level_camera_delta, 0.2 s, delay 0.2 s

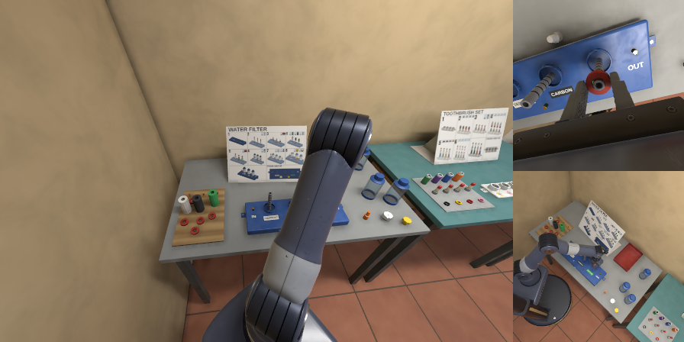R 287 595 549, -1 100 1, 99 1 11, 35. Base. Camera 731, 0 67 74, 100 0 0

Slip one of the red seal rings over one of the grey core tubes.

R500558500500500500465 B500500500
